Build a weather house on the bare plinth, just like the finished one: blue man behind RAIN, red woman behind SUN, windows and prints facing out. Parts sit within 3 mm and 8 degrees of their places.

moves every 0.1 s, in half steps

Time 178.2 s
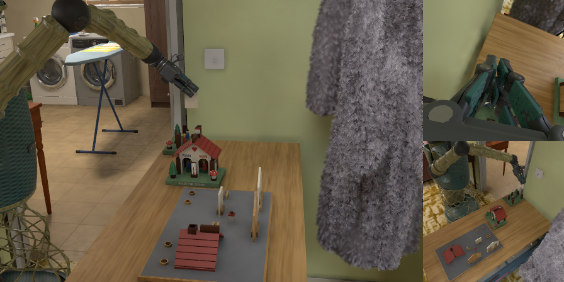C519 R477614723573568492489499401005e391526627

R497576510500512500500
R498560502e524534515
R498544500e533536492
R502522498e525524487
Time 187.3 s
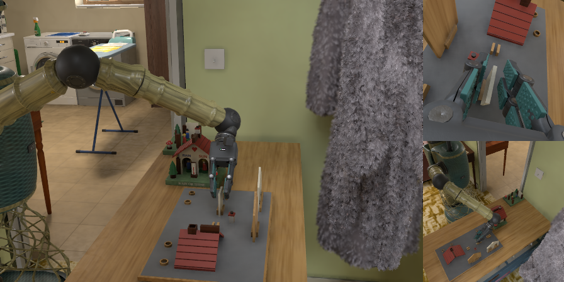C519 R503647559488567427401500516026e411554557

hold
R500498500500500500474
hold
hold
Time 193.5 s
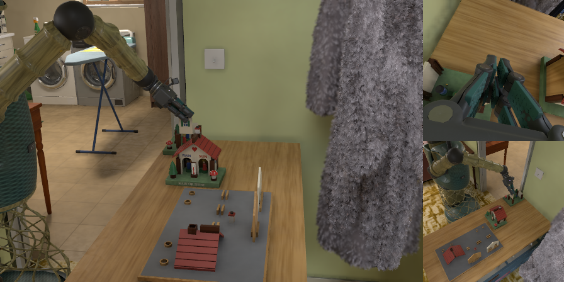C519 R473630694572568488484499401005e399528603

R500504500
R500504500
R500506500
R500506500
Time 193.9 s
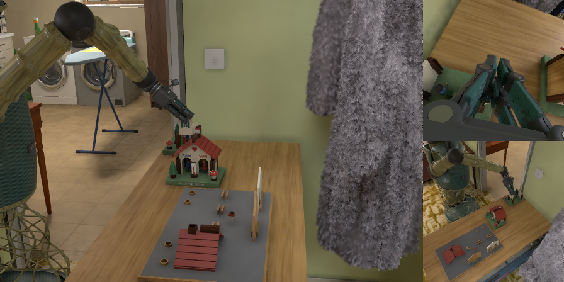C519 R473631694572568488484499401005e399529603

R500506500
R500506500
hold
hold
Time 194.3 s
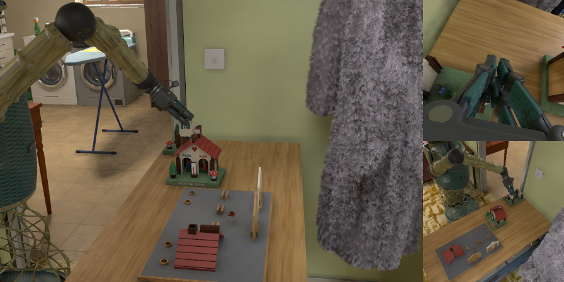C519 R473632694572568488484499401005e399529603

hold
R500514500
R500528500
R500538500
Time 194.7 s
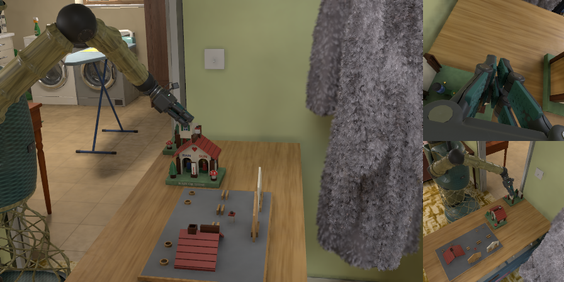C519 R473635694572568488484499401005e400531604

R498540500
R498538500
R500532500
R500524500
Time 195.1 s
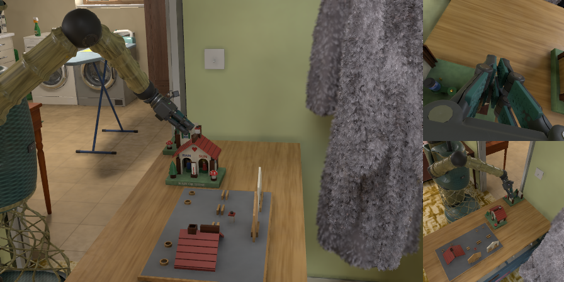C519 R473643694572568488484499401005e403534606

R498516500
R498508500
hold
hold
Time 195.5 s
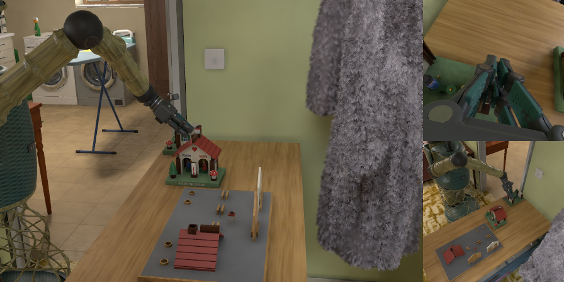C519 R472645694573568488484499401005e404535607

R500500500500500502510
R500500500500500502509
R500500500500500500500
hold
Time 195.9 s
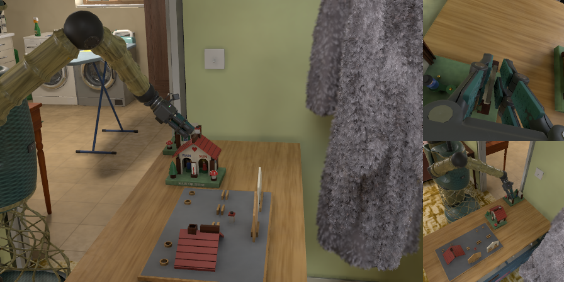C519 R472645694572568488484500401015e404535607

R500500500
hold
hold
hold
hold
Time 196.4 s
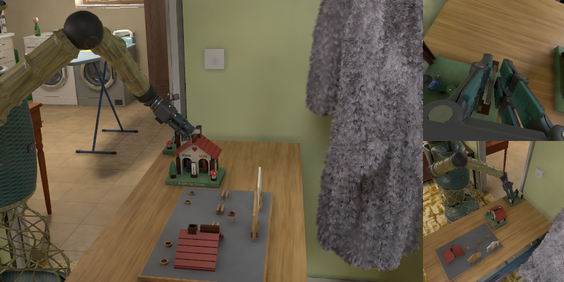C519 R473645694572568488484499401015e404535607

R500476500
R500448500
R500422498504496500500
R501406494508492497511
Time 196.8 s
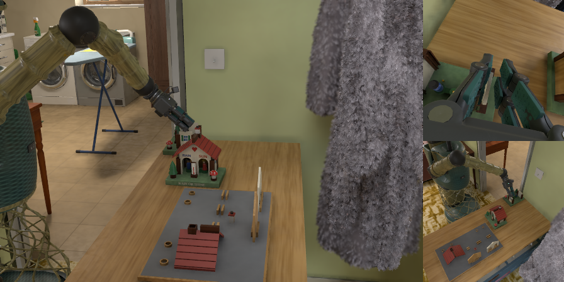C519 R473636694573568490485500401015e401531603

R506398481513486494500
R510398469517482492500
R520412445517480492500
R526430427515478490500
